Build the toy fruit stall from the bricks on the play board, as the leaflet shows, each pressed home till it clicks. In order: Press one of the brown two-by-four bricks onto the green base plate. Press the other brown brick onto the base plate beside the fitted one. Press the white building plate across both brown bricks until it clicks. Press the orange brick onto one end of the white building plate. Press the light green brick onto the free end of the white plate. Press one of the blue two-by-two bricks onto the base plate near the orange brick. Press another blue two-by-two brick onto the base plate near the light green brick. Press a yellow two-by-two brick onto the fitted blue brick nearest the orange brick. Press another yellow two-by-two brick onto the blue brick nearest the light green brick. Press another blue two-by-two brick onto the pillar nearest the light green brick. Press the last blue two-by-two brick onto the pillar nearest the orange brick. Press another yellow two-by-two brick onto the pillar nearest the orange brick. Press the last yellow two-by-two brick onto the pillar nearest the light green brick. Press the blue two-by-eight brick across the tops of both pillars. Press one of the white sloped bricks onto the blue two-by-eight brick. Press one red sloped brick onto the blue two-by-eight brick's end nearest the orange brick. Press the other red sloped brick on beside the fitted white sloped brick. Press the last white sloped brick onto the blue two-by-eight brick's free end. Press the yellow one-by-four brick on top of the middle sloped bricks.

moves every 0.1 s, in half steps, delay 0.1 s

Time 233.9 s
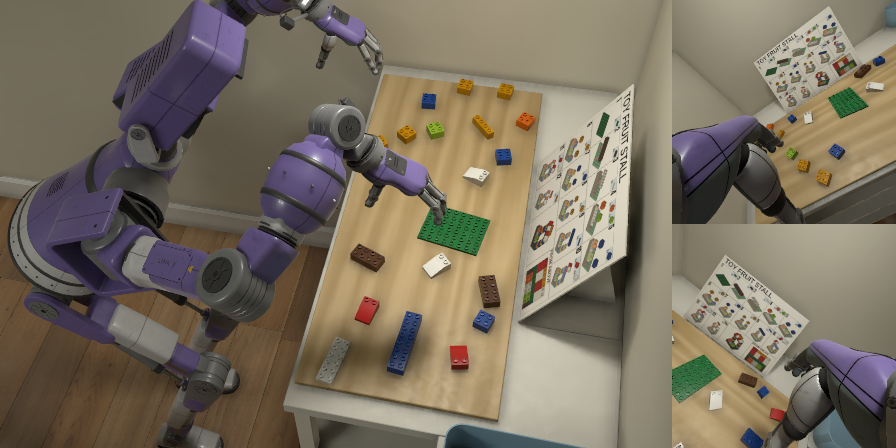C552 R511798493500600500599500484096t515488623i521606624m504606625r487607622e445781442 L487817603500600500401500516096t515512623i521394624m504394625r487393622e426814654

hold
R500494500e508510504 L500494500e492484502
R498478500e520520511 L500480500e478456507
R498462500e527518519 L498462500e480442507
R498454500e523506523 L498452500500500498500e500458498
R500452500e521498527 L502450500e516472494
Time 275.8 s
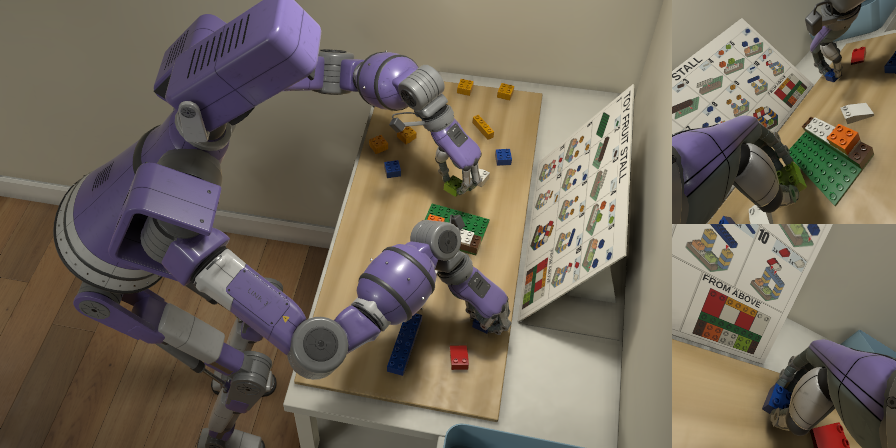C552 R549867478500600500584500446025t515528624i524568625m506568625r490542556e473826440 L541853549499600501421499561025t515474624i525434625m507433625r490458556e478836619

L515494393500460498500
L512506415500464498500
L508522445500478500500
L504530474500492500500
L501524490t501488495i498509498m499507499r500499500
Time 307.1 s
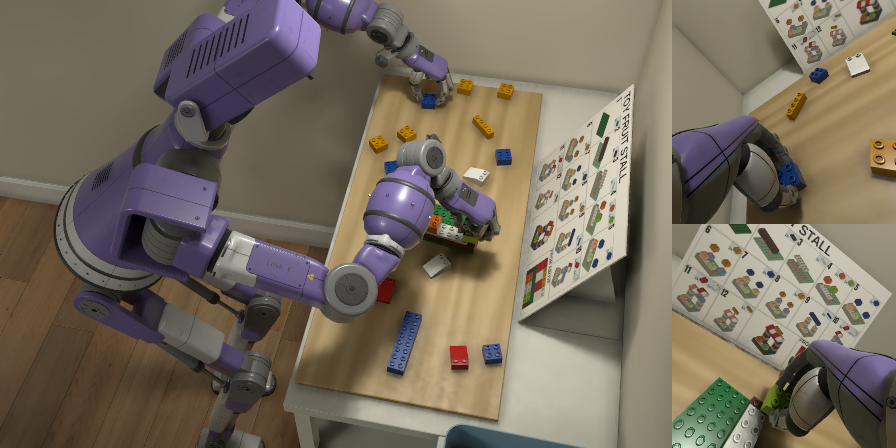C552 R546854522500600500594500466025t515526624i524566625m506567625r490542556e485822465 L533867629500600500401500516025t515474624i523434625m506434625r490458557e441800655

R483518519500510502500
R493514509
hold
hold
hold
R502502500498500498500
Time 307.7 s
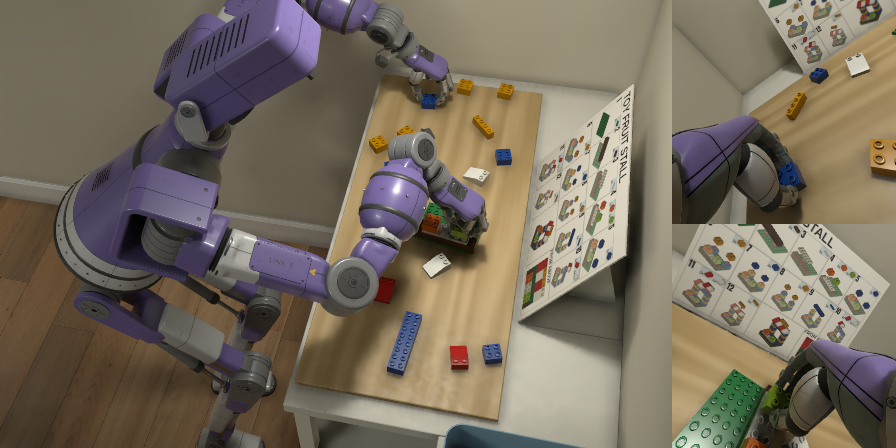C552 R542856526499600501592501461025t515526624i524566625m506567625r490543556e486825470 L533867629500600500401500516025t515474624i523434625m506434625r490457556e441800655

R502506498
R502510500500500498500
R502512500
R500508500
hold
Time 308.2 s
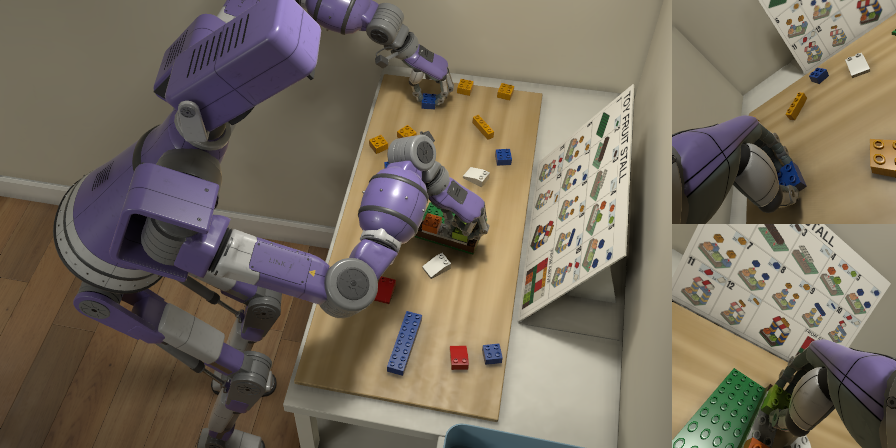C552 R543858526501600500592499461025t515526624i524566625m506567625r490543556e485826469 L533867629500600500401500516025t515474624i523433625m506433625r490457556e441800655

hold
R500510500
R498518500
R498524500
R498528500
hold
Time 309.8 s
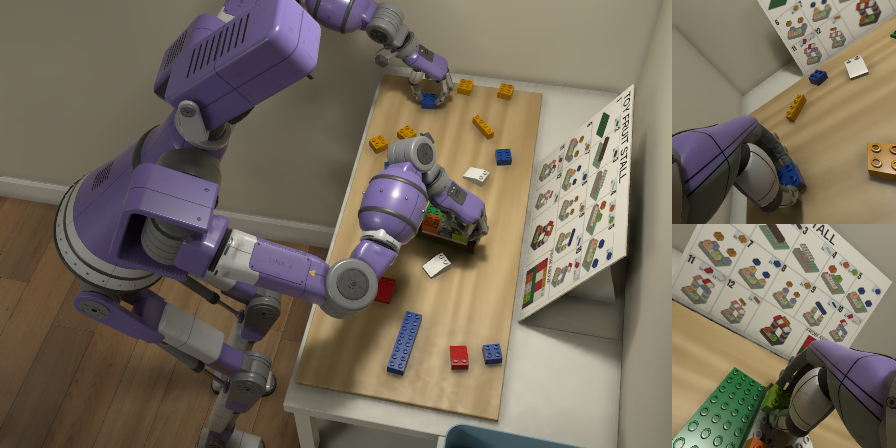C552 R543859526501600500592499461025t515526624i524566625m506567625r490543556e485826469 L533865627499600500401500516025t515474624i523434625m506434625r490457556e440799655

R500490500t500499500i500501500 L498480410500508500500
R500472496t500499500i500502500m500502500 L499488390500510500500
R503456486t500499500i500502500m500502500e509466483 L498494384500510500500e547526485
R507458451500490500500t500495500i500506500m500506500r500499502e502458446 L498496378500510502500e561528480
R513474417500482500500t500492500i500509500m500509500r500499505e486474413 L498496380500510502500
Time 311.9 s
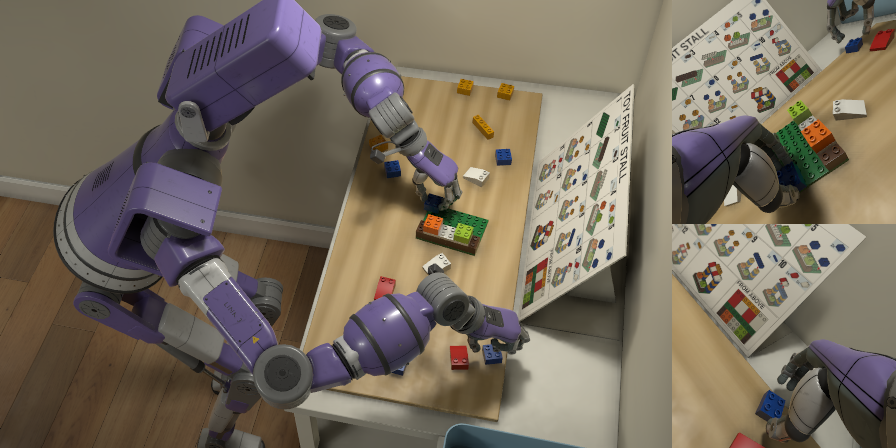C552 R551861460500600500600500508046t515516624i524577625m506577625r490540566e460820424 L530863548498600500409498540025t515474624i523434625m506434625r490457556e479821628

R500528500 L508506495496502498500
R502530500 L506510496
R500524500 L502512498
R500512500 L500508500
hold
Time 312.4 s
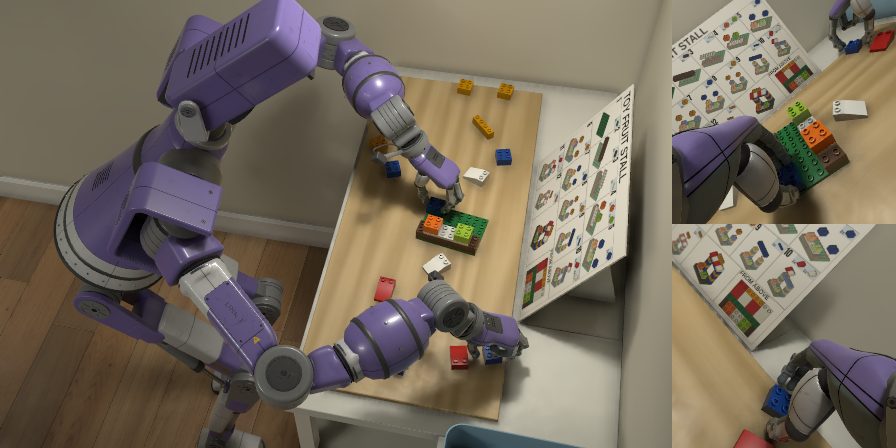C552 R551867460500600500600500508046t515516624i524577625m506577625r490540566e460821424 L531864547499600499409500541025t515474624i523434625m506434625r490457556e479822628

hold
hold
Rt500506500i500495500m500494500 L500510500
Rt500511500i500489500m500489500 L498518500
Rt500512500i500488500m500488500 L498524502
Rt500511500i500488500m500487500 L498528502
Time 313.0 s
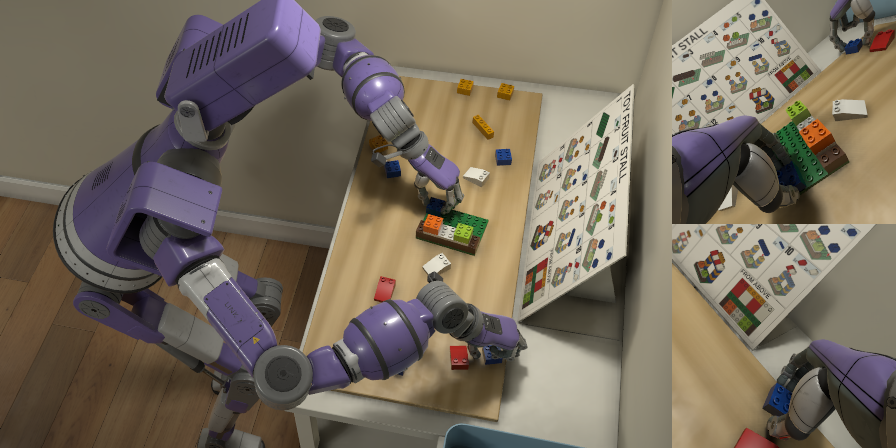C552 R551867460500600500600500508036t515521624i524573625m506572626r490540566e460822424 L531865547500600498409500541025t515474624i523434625m506434625r490457556e479823628

Rt500500499i500499500m500499500 L498526502
R502502500498500502500t501513496i499495498m500495497r500500499 L498524502
Rt503527491i498490496m499489494r500500497 L498516502
R502500500500500500500t504535486i497485494m499484492 L498508502
Rt504533487r500500497 L498504500
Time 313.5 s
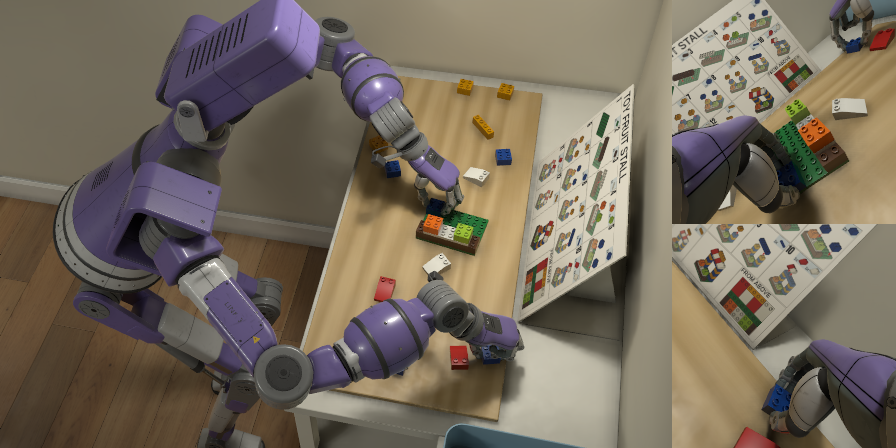C552 R551867460499600500600501508026t515525624i524567625m506567625r490541565e460822424 L531866547500600498409501541025t515475624i523434625m506434624r490457556e478823628

Rt504534487i498483495m499483493r500500497 L500504500
Rt504533487
Rr500500497
Rr500501497
hold
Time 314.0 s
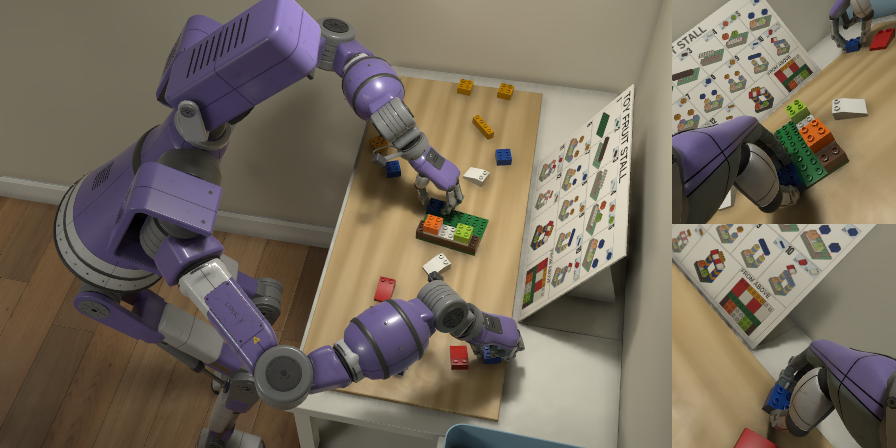C552 R551867460500600500600500508025t515526624i524567625m505567625r490541560e460822424 L531865547499600498409500541025t515475624i523434625m506434625r490457556e479823627

R500498502 L498502502t502473491i499513496m500513495
R501482508r500501498 L498500500t501491498i500504499m500504499
R501462520500502500500 L500498500t500501500i500499500m500499500
R501452550500508500500 L500494500t500501500
R501452578500514500500 L500490502t500501500i499498500m500498500e504488502
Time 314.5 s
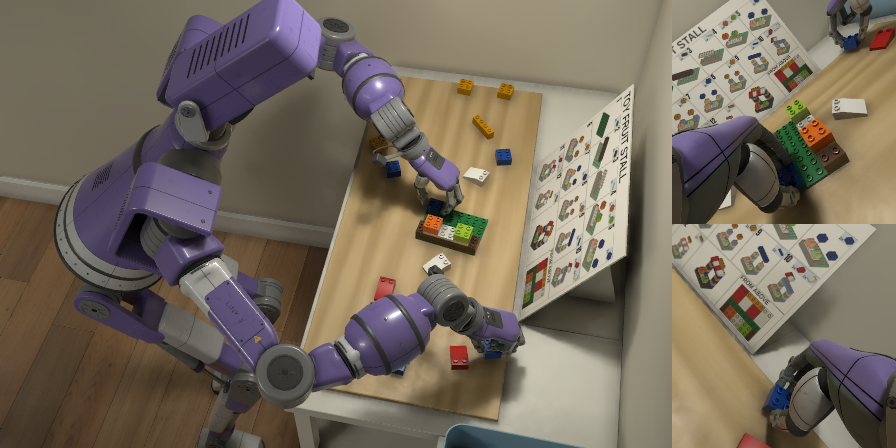C552 R551863462500600500600500507025t515526624i524567625m505567625r490542557e461820425 L531865547499600499409500541028t515476625i524433625m506434625r490457556e479823627

R502454596500516500500 L503474510t500502500i500498500m500498500
R501460606500516500500e556488556 L505460522500496500500t500505500i500494500m500494500r500501502
R500464614500516500500 L512458553500476500500t500508500i500491500m500491500r500501505
R500470614500516500500 L520464585500454500500t500506500i500493500r500501505
R502476618500516500500 L525474607500444500500t500503500r500501505
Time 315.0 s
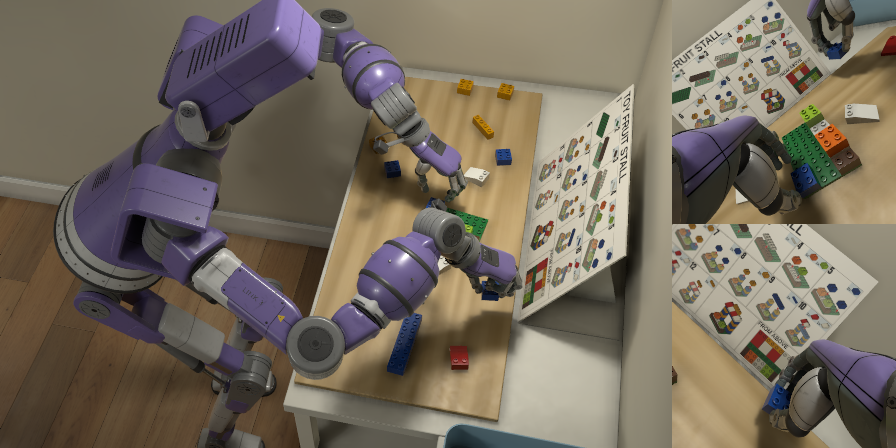C552 R552851488500600500600500493025t515526624i524567625m505567625r490542556e474818438 L533858553499600499406500534039t515481625i523427625m506427625r490458558e478818631

R502484616500518500500 L528482616500444500500r500501505
R502490620502518498500e543490599 L530488622500444500500r500501505e468476534
R502500616500516498500e535488602 L528492618502444500500e474476526
R500510616500516500500e525494611 L528494622502442500500
R499524604500516500500e513502603 L528502618502446500500
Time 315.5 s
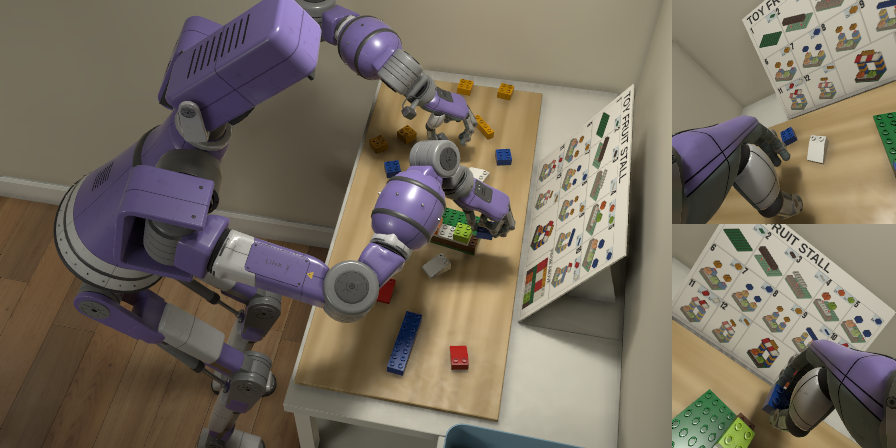C552 R553848521501600501597499477025t515526624i524567625m505567625r490542556e487816465 L541853585500600498402500480046t515484625i523423625m506423625r490459566e469812640

R501548574500516498500e501514578 L528508618502446500500
R501566542502514498500 L530512620502444500500t500499500
R501562516502510500500 L530518620502444500500
R500544504t503533487i497482494m500483493r500501499 L528522614502444500500
R500522498 L523520601502444500500
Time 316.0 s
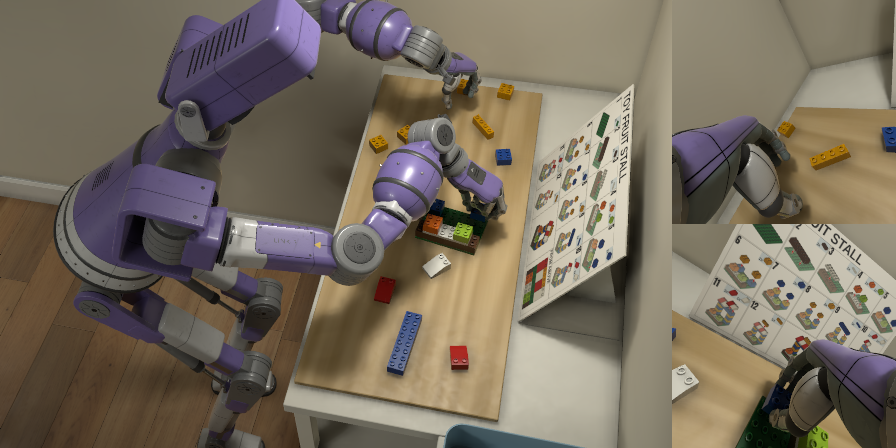C552 R553860539501600501593500464025t515526624i524567625m505567625r490542556e488820484 L549855618500600499425499433046t515484625i523423625m506423625r490459566e466811643

L520520583502446500500
L516520557502456500500
R500500500 L510520537502464500500
L505512518500480500500
hold
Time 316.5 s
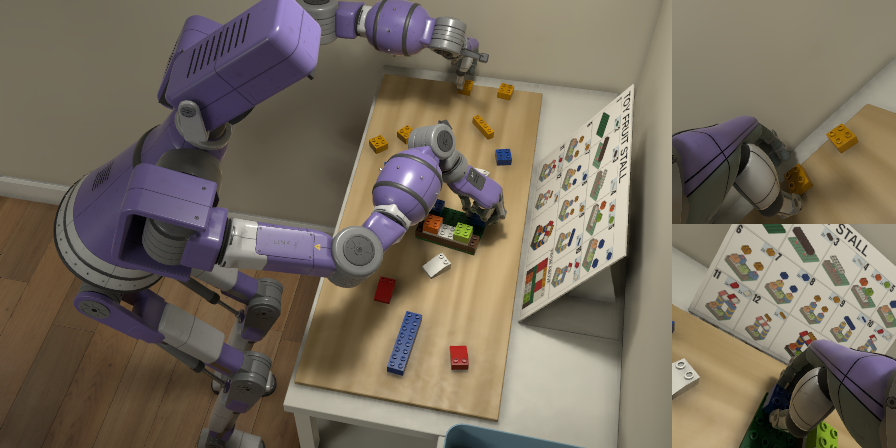C552 R553863538501600501593500463025t515526624i523567625m506567625r490543555e488822483 L554861639500600499463499407046t515484625i523423625m506423625r490459566e472814637

hold
hold
R500504502500502498500 L504516500502500500500
R498508502 L508530499e506504494
R498512502 L506530500
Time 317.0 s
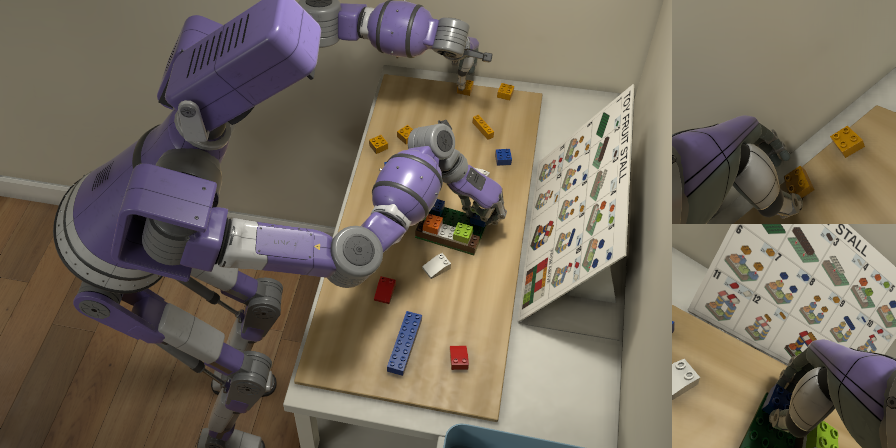C552 R553863539501600501593499463025t515526624i523567625m506567625r490543555e488822484 L555862640500600500466500406046t515484625i523423625m506423625r490459566e473815637

R500512500 L502520500
R500508500 L498514500
hold
hold
hold
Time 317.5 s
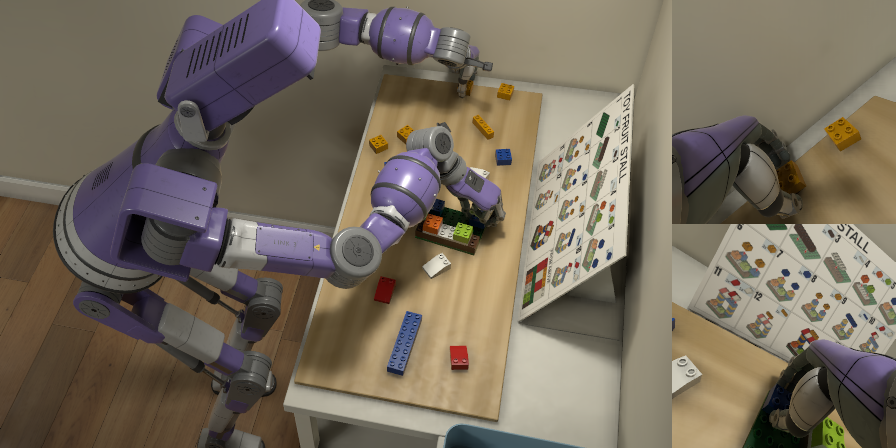C552 R553865539502600501593499463025t514526624i523567625m506567625r490543555e487823484 L555868640500600500466500406046t515484625i523423625m506423625r490459566e473816636

R502504500 Lt500494500i500505500m500505500
R504502498 Lt500489500i500511500m500511500
R504504498500502500500 Lt500488500i500512500m500512500
R502504498 Lt500488500i500512500m500512500
Lt500499500i500501500m500503500
Lt501486496i499506498m500505497r500500499
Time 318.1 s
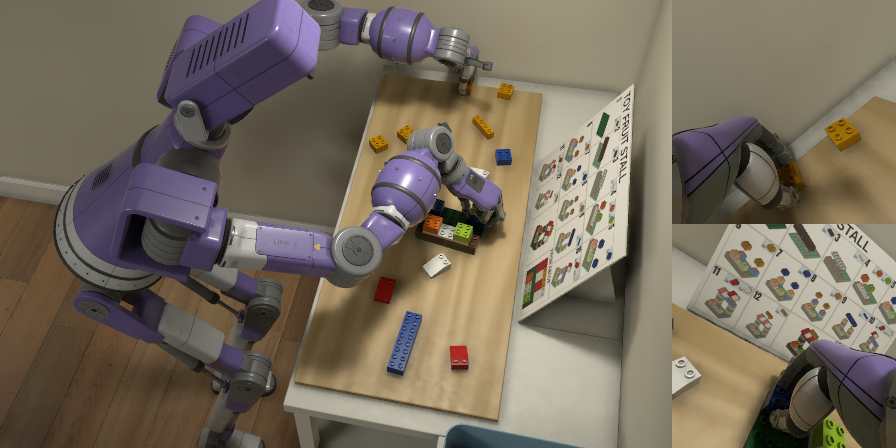C552 R553865539502600501592499462025t514526624i523567625m506566625r490543555e487823484 L555867640500600500466500406028t515476626i524433626m506433626r490459566e473816636

Lt502472489i498511495m499510494r500500497
Lt504464485i498516494m499515493
R502506498 Li498517494r500500497
R500512498 Li498519494m500518493r500500497
R500518500 Li498520494
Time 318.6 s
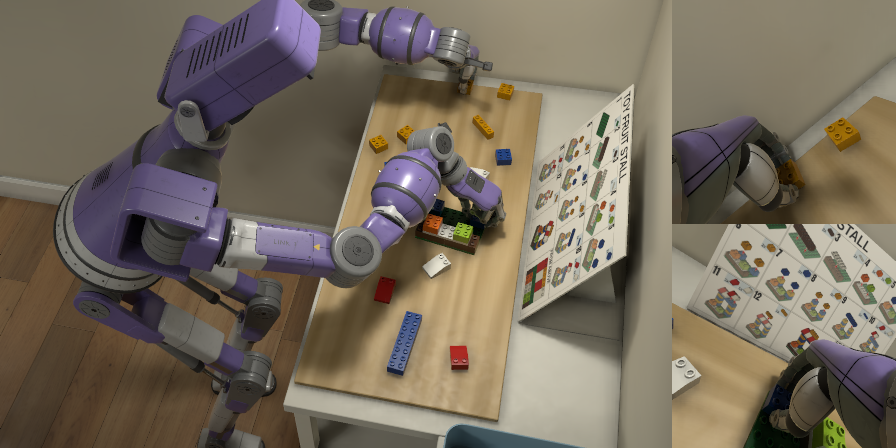C552 R553865539502600501593498462025t514526624i523567625m506566625r490543555e487823484 L555867640500600500466500406025t516473624i523432625m506432625r490459563e473816636

R500524500 Lr500500497
R500526498
R498526498 Li498519494r500499497
R500524498
R500516498498500502500
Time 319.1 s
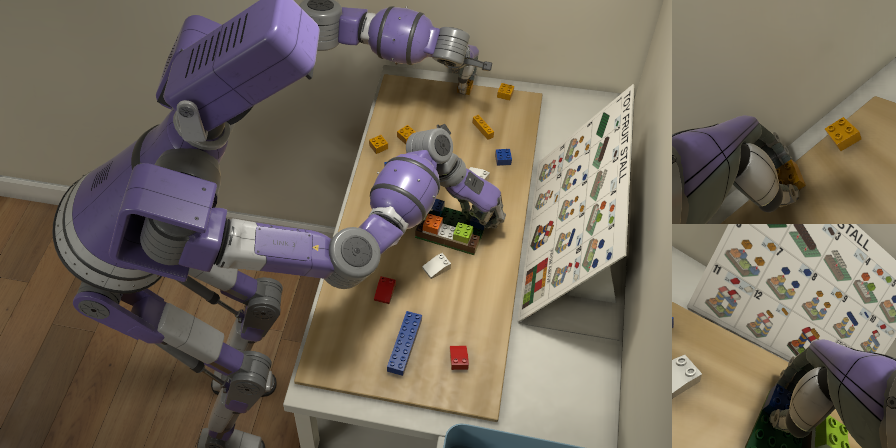C552 R553866539503600501592498462025t514526624i523567625m506566625r490543555e487824484 L555867640500600500466500406025t516473624i524433625m507433625r490459558e473816636

R500508498 Lt503466486r500499498
R500506498
R500504498
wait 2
R502500498t502518495i499491498m500491497
R502498498t500501500i500499500m500499500 L500496498
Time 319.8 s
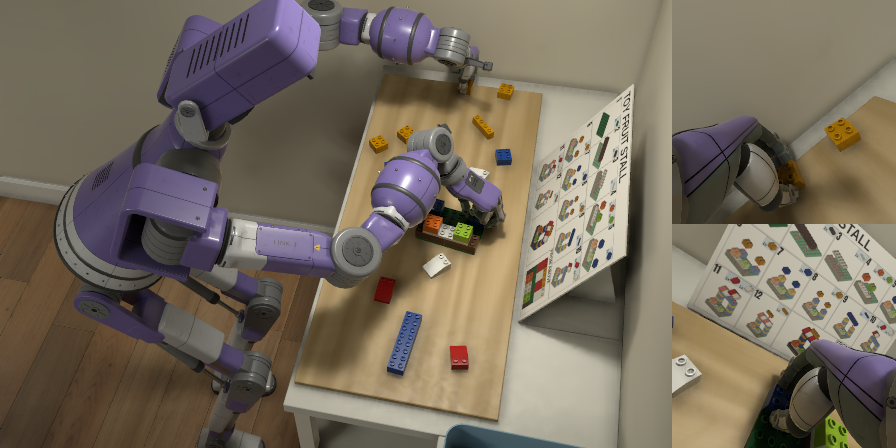C552 R553866539502600501593498462025t514526624i523566625m506566625r490543555e487824484 L555867640500600500466500406025t515473624i524433625m507433625r490458556e473816636

R502496500t500499500i500501500m500501500 L499482490
R500490500t500499500i500502500m500502500 L494466474500504500500
R498474500t500499500i500502500m500502500 L484466443500524500500
R498456496500498500500t500498500i500503500m500503500e507476486 L478476413500544500500
R491440483500488500500t500492500i500508500m500508500r500498504e510472463 L473486396500554502500
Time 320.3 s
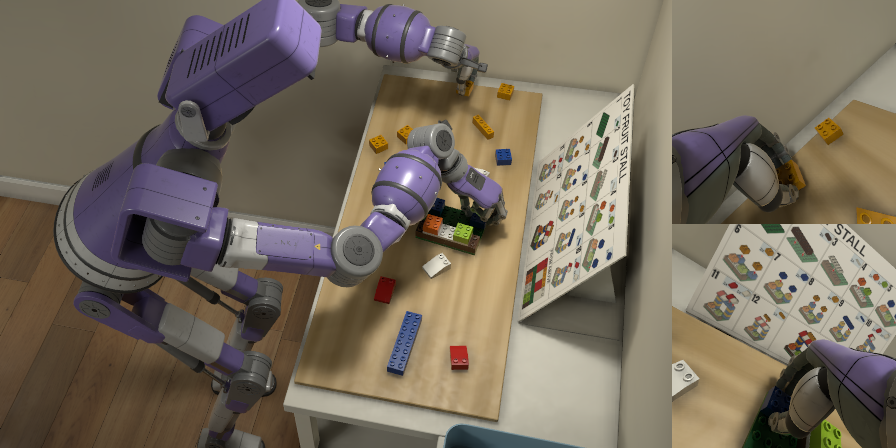C552 R553862538502600501593498462031t514523624i523569625m506569626r490543555e487823484 L553861630501600500454500411025t515473624i524433625m507433625r490458556e472814637

R480432463500480502500r500497506e506476437 L470492388500556502500
R466442438500476502500t501495500r500498508e496488410 L470494380498556502500
R455462419500474502500e483498389 L470494378498556500500
R450486409500474502500m500501500r500500504 L470494380498556500500t505466486r500499500
R448500405498474502500r500500503 L470494382498556502500e515504487
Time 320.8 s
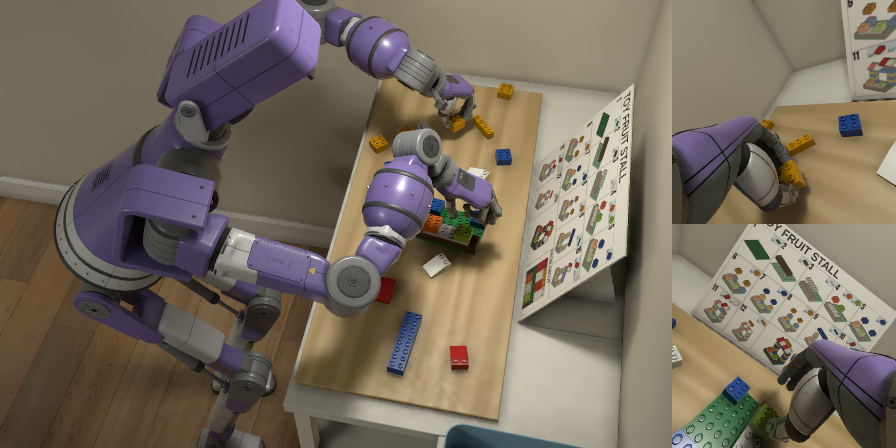C552 R545848524502600501598498482045t515516624i523577625m506577626r490541563e487818465 L545859599501600500415501447025t515473624i524433625m507433625r490458556e469815639

R446512405498474502500 L470494380498556502500e523506480
R448520409498476504500 L470492382500554500500e526508476
R455524421500476504500 L470492384500554502500e532508470
R464522436500476502500 L472492386498554502500e534508466
R473518452498480502500 L475496397498554500500e528508470
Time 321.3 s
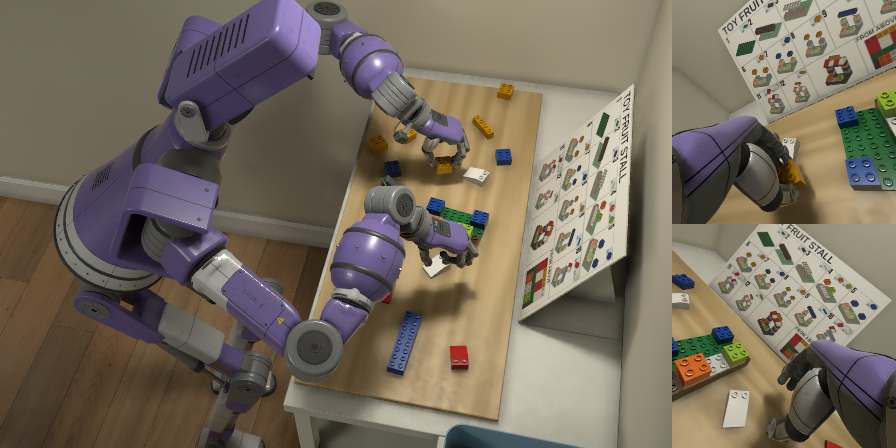C552 R531852500501600500600499506046t515516624i523577625m506577626r490541566e472821436 L536856566499600501400499497025t516473624i524433625m507433625r490457556e476816633

R482514465498484502500 L478500417498554500500
R491508483 L484510439498546502500
L491516462498534502500
R500500500 L497512482500518500500
hold
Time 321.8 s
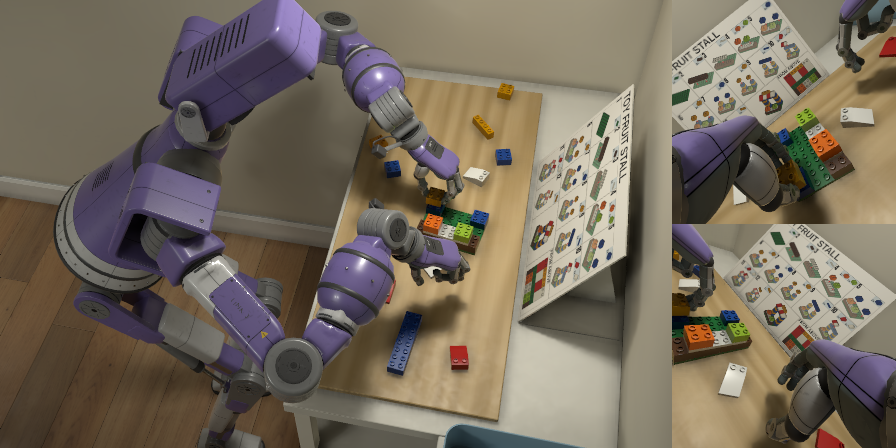C552 R527854494500600499599500515046t515516624i523577625m506577626r490541566e463821427 L531858548499600500407499538025t516473624i524433625m507433625r490457556e481819627

hold
L500500502498500500500
hold
hold
L502504502500502498500
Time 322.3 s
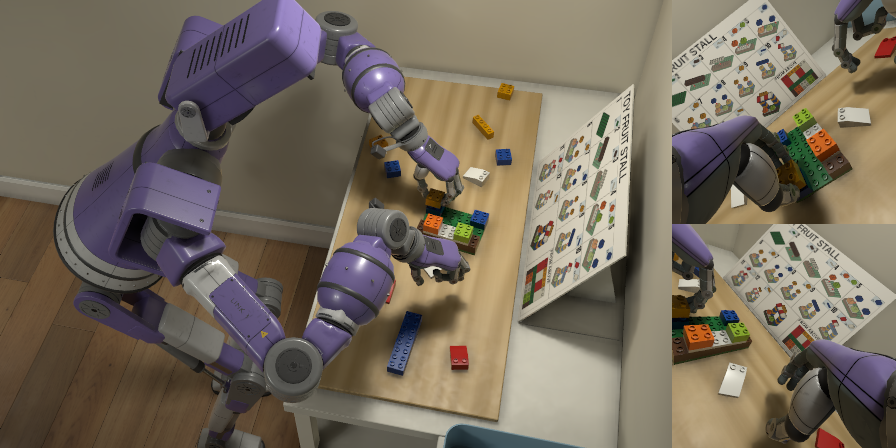C552 R527854494500600499599500515046t515516624i523577625m506577626r490541566e463821427 L531858548499600500408499539025t516473624i524433625m507433625r490457556e480819628

L502508502498504496500
L500512502
L500514502
hold
L500504500
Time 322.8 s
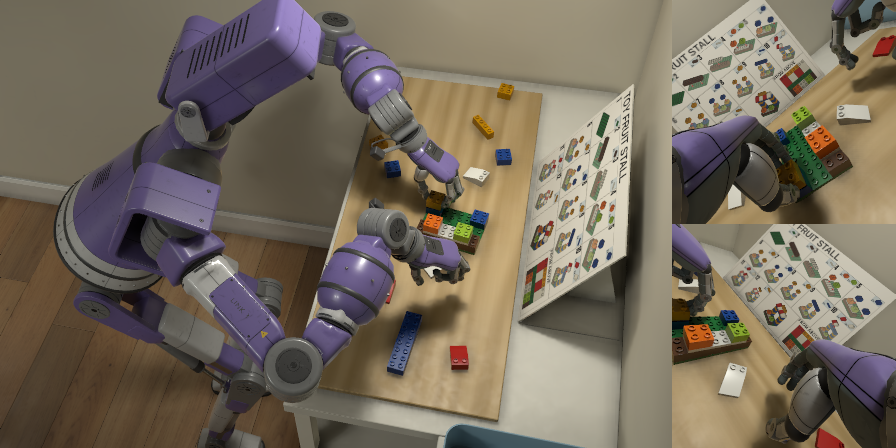C552 R527854494500600499599500515046t515516624i523577625m506577626r490541566e463821427 L531861548501600499408501540025t516473624i524433625m507433625r490457556e479820629

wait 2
L500512500
L500520500
L498526500
L498528500
L498528502
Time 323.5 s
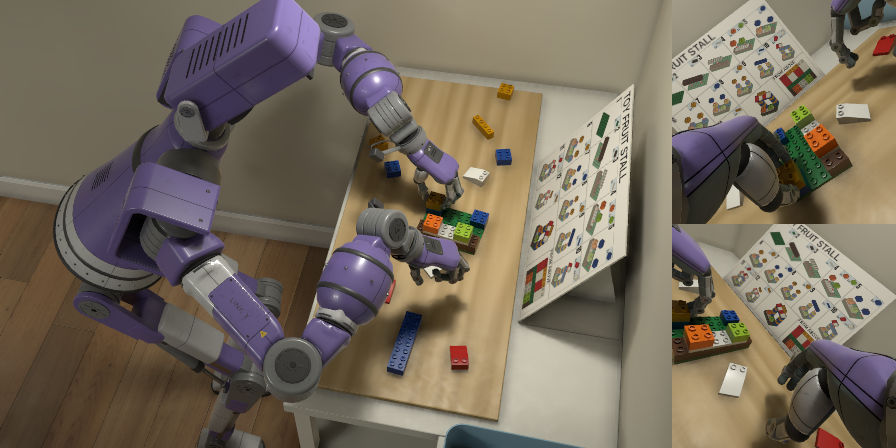C552 R527854494500600499599500515046t515516624i523577625m506577626r490541566e463821427 L531862548502600498408502540025t516474624i524433625m507433625r490457556e479821629

L498526502
L498518502
L498510500
L498506500
L500504500
hold
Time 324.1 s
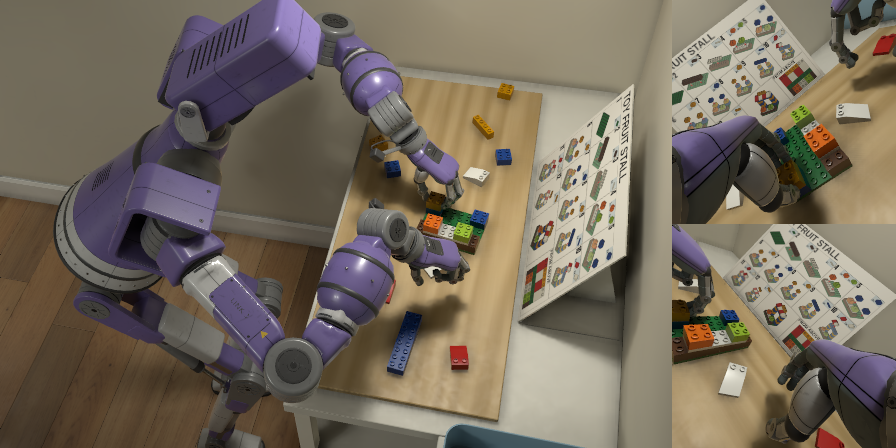C552 R527854494500600499599500515046t515516624i523577625m506577626r490541566e463821427 L531862548501600499408502540025t516474624i524434625m507434624r490457556e479821629

hold
L500502500t501481495i499509498m499508498
L500498500t499500500i500501500m500501500
L500496500t500501500i500499500m500499500
L500492500t500501500i500498500m500499500
L498482502t500501500i500498500m500498500
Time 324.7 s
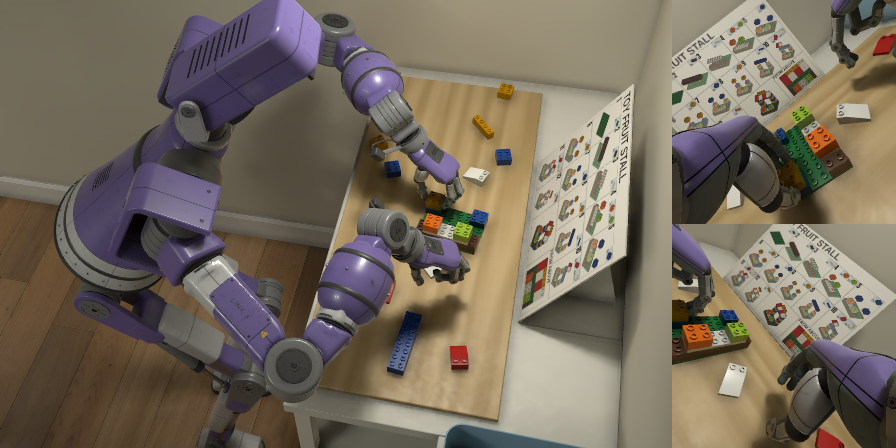C552 R527854494500600499599500515046t515516624i523577625m506577626r490541566e463821427 L531861548501600499408501540029t516477625i524432626m507432625r490457556e479821628

L496472504500504500500t500502500i500497500m500497500
L493462513500528500500t500508500i500492500m500491500r500502504e488468527
L486460525500556500500t499512500i500488500m500487500r500501505
L475472542500568500500t499509500m500490500r500501505
L467488552500568500500r500501505
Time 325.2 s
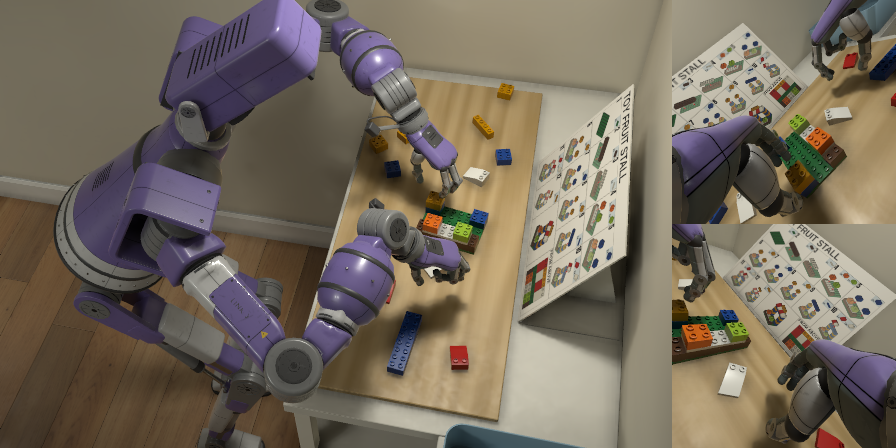C552 R527854494500600499599500515046t515516624i523577625m506577626r490541566e463821427 L529853552501600499423501564049t516485625i524422626m507421625r490458560e476815633

L466502558500568500500m499499500r500501505
L466508558500568500500r500501504
L466512558500568500500
L464514557500568502500
L464512559500568502500
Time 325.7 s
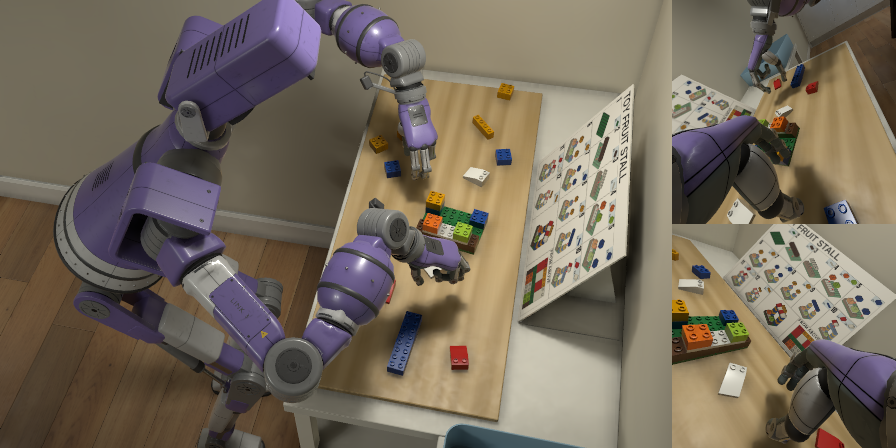C552 R527854494500600499599500515046t515516624i523577625m506577626r490541566e463821427 L519854568501600499477501597054t515488625i524419626m506419625r490459566e464810644

L464514561500570502500
L464512559500568502500
L462514559502568502500e502494500
L464514559502568500500e502494500
L466514556502568500500
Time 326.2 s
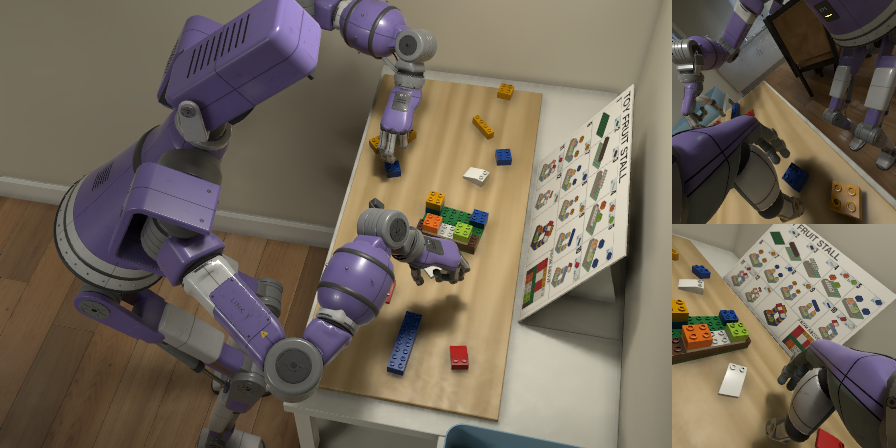C552 R527854494500600499599500515046t515516624i523577625m506577626r490541566e463821427 L509857584500600499541501591054t515488625i524419626m506419625r490459566e462810645

L469514550502568502500
L475514542502566502500
L480516529502558502500
L487516519502546502500
L495510510502526500500
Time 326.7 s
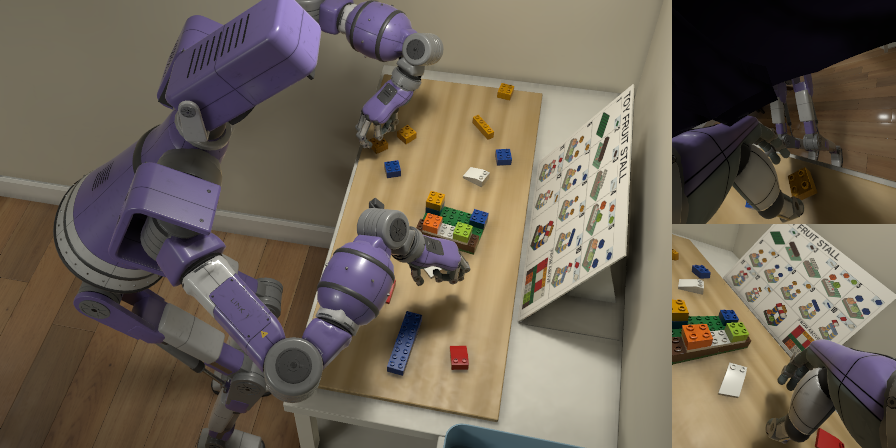C552 R527854494500600499599500515046t515516624i523577625m506577626r490541566e463821427 L503861595500600499584501554054t515488625i524419626m506419625r490459566e464811644

hold
hold
L498500500500500502500
hold
L500504500500500500500t500497500i500503500m500503500
L500516500t500492500i500509500m500508500
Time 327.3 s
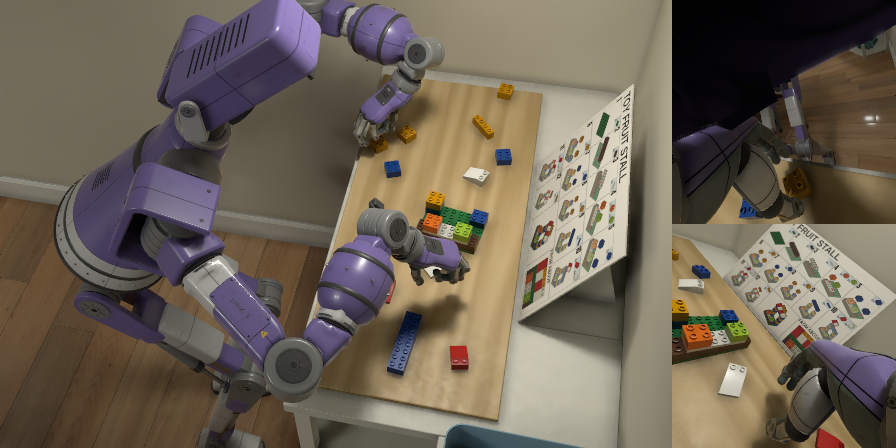C552 R527854494500600499599500515046t515516624i523577625m506577626r490541566e463821427 L502861596499600500588501547054t515488625i524419626m506419625r490459566e465812643

L500526500t500488500i500512500m500512500
L500526502t500488500i500513500m500512500
L500522502t500489500i499513500m500512500
L500512500t500489500i499512500m500512500
Lt500494498i499504499m500502499
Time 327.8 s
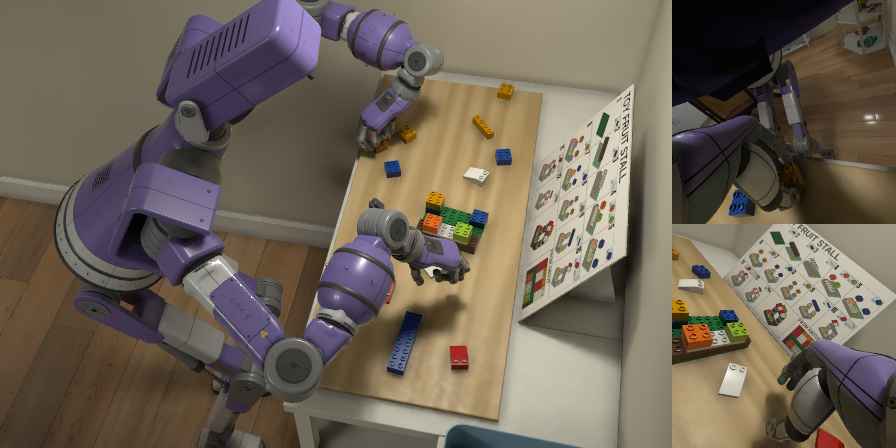C552 R527854494500600499599500515046t515516624i523577625m506577626r490541566e463821427 L502867596500600500588501547029t515476625i524432626m506432626r490459566e465814642

Lt502480494i498509496m500507496r500500498
Lt503467487i498515494m499512493r500500497
Lt504465486i498517494m499515493
Lt504465486i497520494m499518493r500500497
Li497520493r500500497
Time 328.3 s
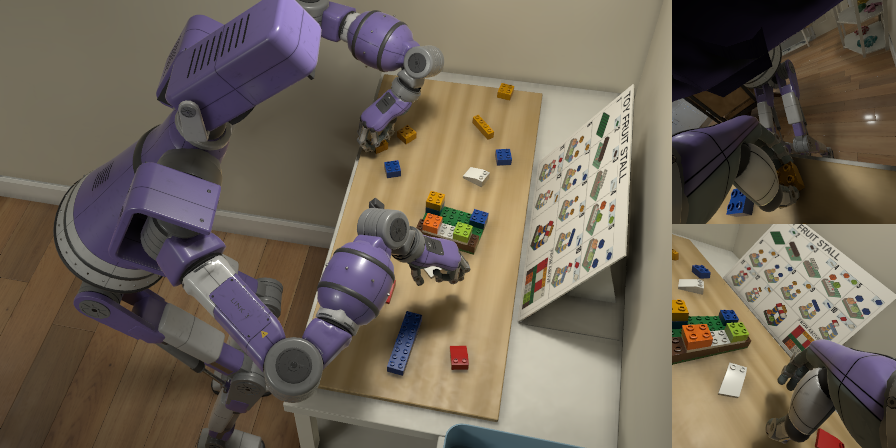C552 R527854494500600499599500515046t515516624i523577625m506577626r490541566e463821427 L502867596500600500588501547026t515474624i524433626m506433625r490459563e465814642

hold
L500498498r500500497
L504486496
L509470489500494500500
L524460474500468500500r500499498
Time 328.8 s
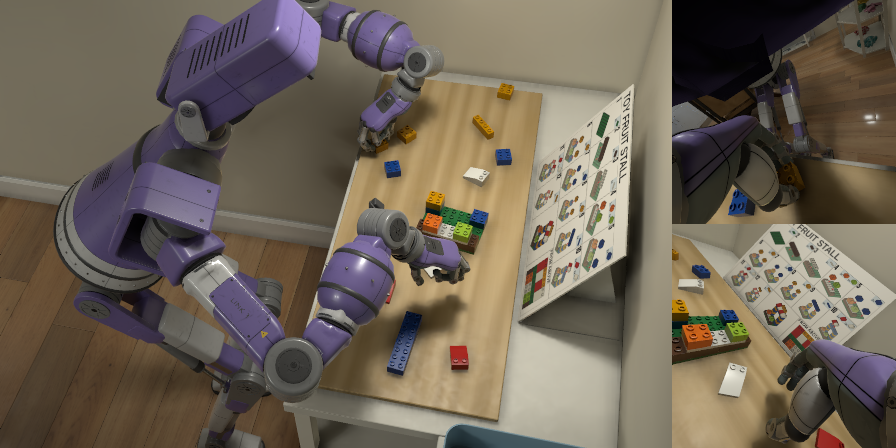C552 R527854494500600499599500515046t515516624i523577625m506577626r490541566e463821427 L503866596500600500588500547025t515474625i524434626m505434625r490459559e465814642

L539458457500442500500e510486497
L550462445500428500500
L556470438500428500500r500499499
L560472432500426498500
L562474432500424498500
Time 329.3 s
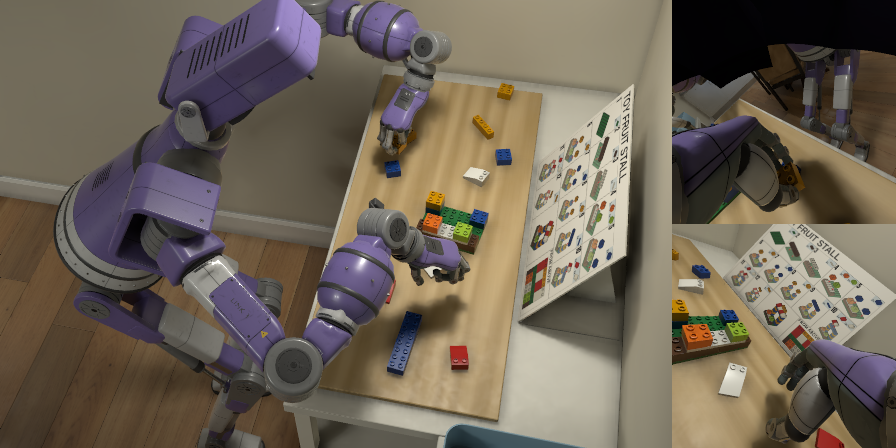C552 R527854494500600499599500515046t515516624i523577625m506577626r490541566e463821427 L513856584500600500554500584025t515474625i524434626m505434625r490458557e469812640

L562478432498426498500
L562484432498426498500e519494487
L562490432500426498500
L561494430500428498500
L563498430500426498500
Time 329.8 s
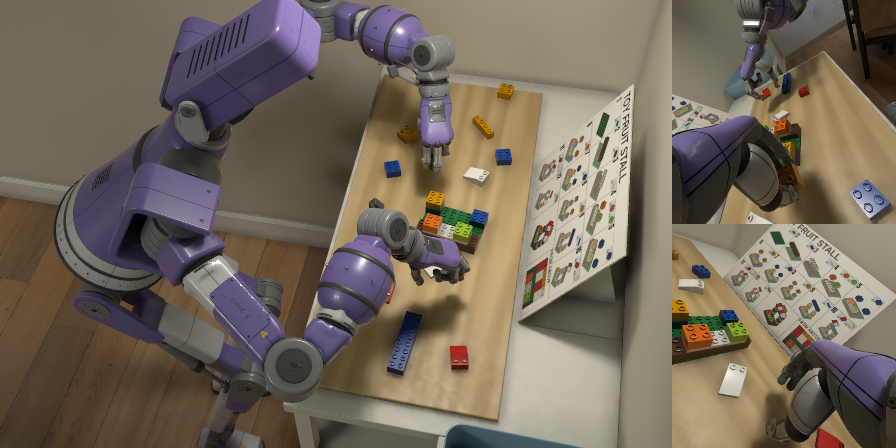C552 R527854494500600499599500515046t515516624i523577625m506577626r490541566e464821427 L530851565500600501486499599025t515474625i524434626m505434625r490458556e475811636

L563502428500424496500
L563506428500424496500
L562510432500426496500
L552520442500426498500
L539528455500430498500e536510439
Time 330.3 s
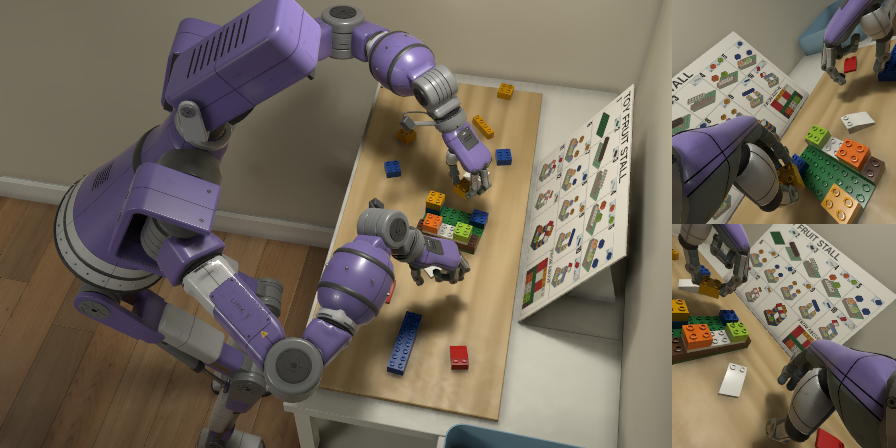C552 R527854494500600499599500515046t515516624i523577625m506577626r490541566e464821427 L547851546500600501426500567025t515474625i524434626m505434625r490458556e486813622

L524532472502456498500e521512458
L513530487
L504520498
L500508500500500498500
hold
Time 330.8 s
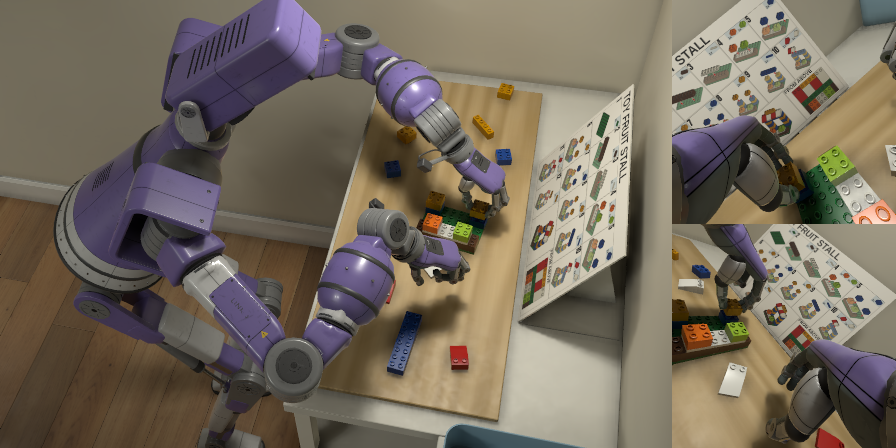C552 R527854494500600499599500515046t515516624i523577625m506577626r490541566e464821427 L553858539500600501408500539025t515474625i524434626m505434625r490458556e491816613

hold
L500504500
L500508498500502498500
L502512498
L502512500
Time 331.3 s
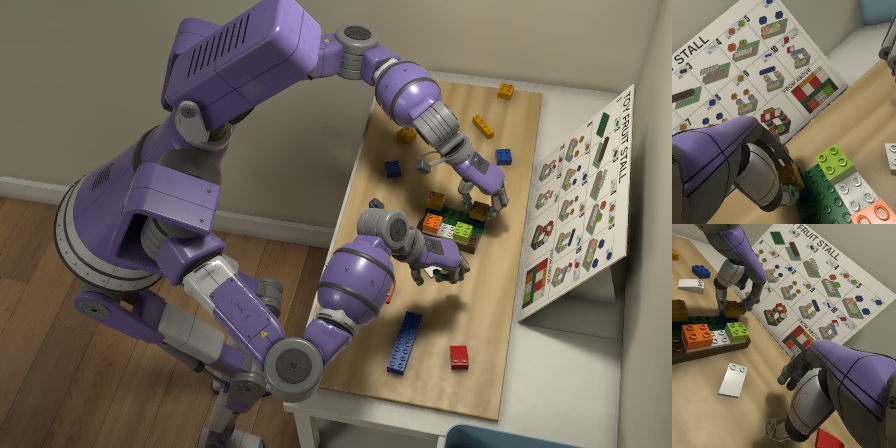C552 R527854494500600499599500515046t515516624i523577625m506577626r490541566e464821427 L553859538501600501408501539025t515474625i524434626m505434625r490458556e491817613

L500508500
hold
hold
L498512500
L498520500
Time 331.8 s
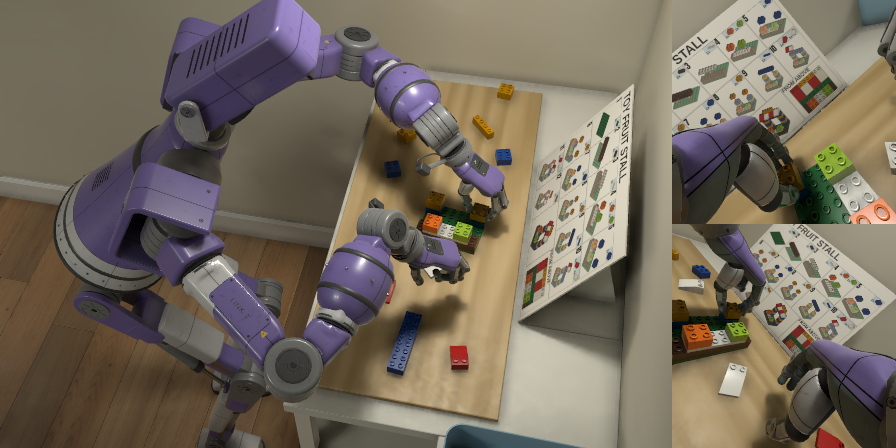C552 R527854494500600499599500515046t515516624i523577625m506577626r490541566e463821427 L553860538502600500408502539025t515474625i524434626m505434625r490458556e491817613

L498526502
L498528502
hold
hold
L498518500
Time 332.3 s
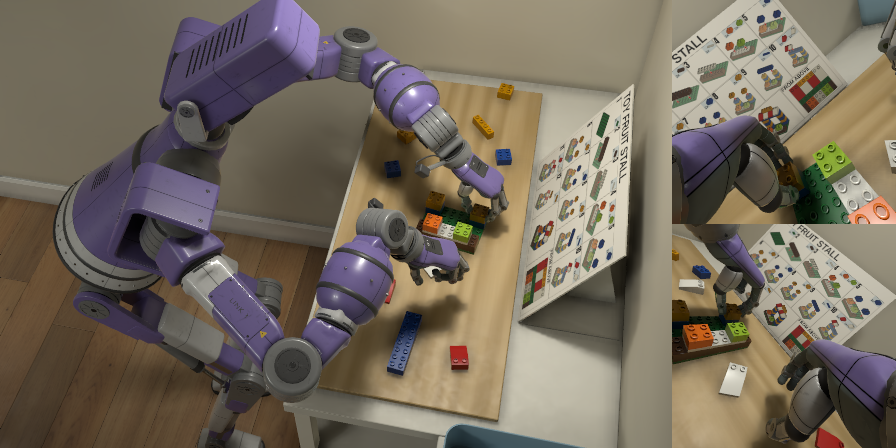C552 R527854494500600499599500515046t515516624i523577625m506577626r490541566e463821427 L553861538503600500408503539025t515475624i524435625m505434625r490458556e491818613

L498510502
L498506502
L498506500
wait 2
L498502500t502481495i499510498m500509497
L500498500t500501500i500501500m500501500
